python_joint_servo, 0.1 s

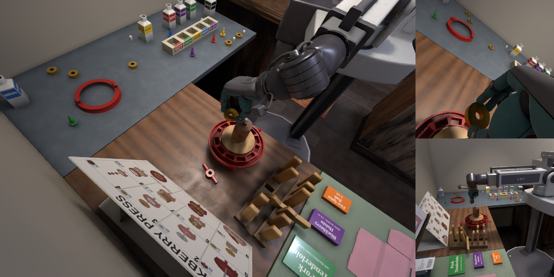R joints 22 89 38 -37 -92 95, 490 -304 210, 1 -1 -100, -47 -88 0, 32, tips 16 21 122, 24 68 123, 6 67 123, -8 28 65, -17 31 56. Torso joints 718. Base. Camera 868 -290 641, -53 -9 -85, -33 94 10
arm.servo_j([0.391, 1.555, 0.038, -0.649, -1.609, 1.665])
arm.gripper.move(0.032)
arm.move_thumb(0.016, 0.021, 0.122)
arm.move_index(0.024, 0.068, 0.123)
arm.move_middle(0.006, 0.067, 0.123)
arm.move_ring(-0.008, 0.028, 0.065)
arm.move_little(-0.017, 0.031, 0.056)
torso.move(0.718)
base.move(0.000, 0.000, 0.000)

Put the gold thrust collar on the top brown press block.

arm.servo_j([0.339, 1.579, 0.033, -0.627, -1.745, 1.797])
arm.gripper.move(0.017)
arm.move_thumb(0.018, 0.041, 0.117)
arm.move_index(0.023, 0.056, 0.121)
arm.move_middle(0.006, 0.060, 0.120)
arm.move_ring(-0.008, 0.028, 0.064)
arm.move_little(-0.017, 0.031, 0.057)
